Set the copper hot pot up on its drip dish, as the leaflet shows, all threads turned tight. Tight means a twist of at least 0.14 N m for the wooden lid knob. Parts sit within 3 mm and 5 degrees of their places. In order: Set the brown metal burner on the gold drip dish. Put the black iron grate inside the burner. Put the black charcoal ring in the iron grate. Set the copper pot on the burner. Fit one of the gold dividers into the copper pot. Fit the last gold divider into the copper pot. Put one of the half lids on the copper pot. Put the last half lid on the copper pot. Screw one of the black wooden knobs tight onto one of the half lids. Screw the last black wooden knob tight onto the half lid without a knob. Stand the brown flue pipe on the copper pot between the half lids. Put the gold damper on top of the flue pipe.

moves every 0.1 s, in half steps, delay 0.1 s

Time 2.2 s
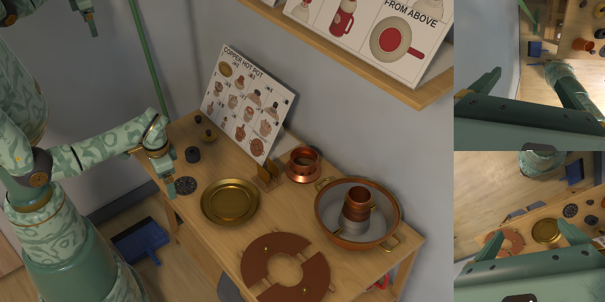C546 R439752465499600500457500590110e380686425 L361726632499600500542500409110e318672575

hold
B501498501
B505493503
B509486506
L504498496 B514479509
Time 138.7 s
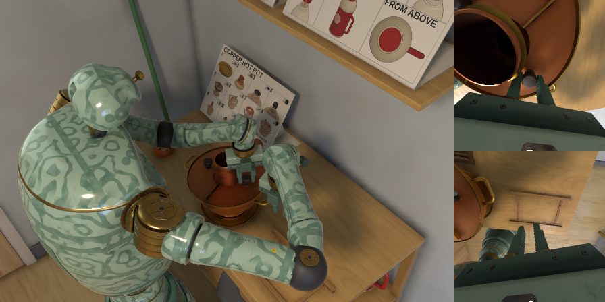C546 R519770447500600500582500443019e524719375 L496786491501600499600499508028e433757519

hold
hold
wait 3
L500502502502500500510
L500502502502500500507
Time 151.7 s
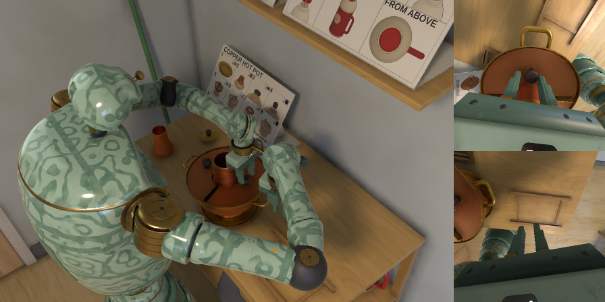C546 R519770447500600500582500443019e524719375 L496783492502600500438501421035e439729539

L498500498498390502500
L500498500498390500500e504482504
L500498500498390500500
L498498500498390502500
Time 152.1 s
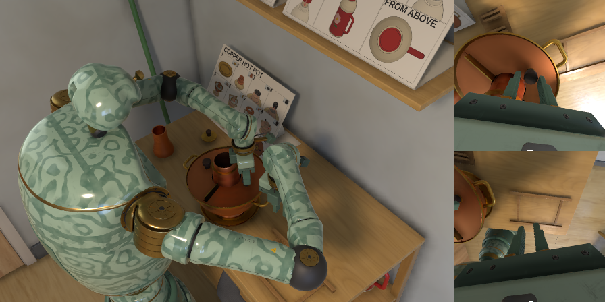C546 R519770447500600500582500443019e524719375 L496783492501600500517500402035e440724540

L498498500498390502500
L496500498498390500500
L494500497498390500500e502482502
L498498500498396500500
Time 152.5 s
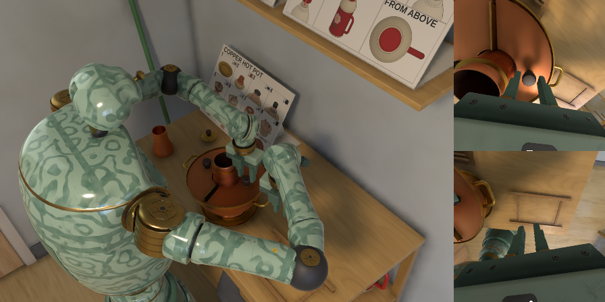C546 R519770447500600500582500443019e524719375 L496783492501600500585499447035e442719540

L498500500498420502500
L495498495498442502500e511454495
L493498491498450502500e523382475
L497500494500450500500e531340439
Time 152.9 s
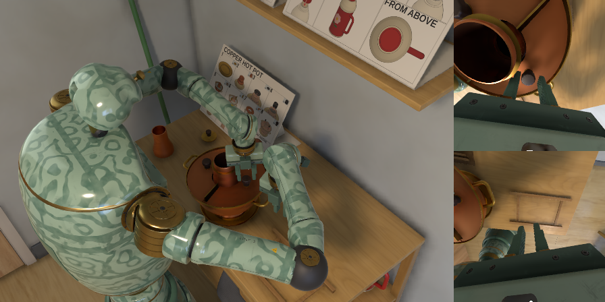C546 R519770447500600500582500443019e524719375 L496783492501600499600499508035e443712540

Re500500502 L500510500500446500500e529358411
L502520504500448500500e525408406
L503514506500466498500e513452437
Le503482478
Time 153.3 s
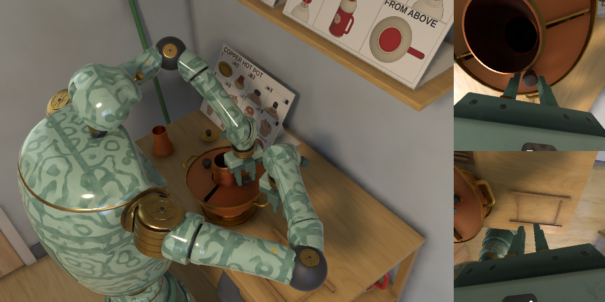C546 R519770447500600500582500443019e524719375 L495786492501600500589499546035e449684523

hold
hold
hold
L500500500500500500492
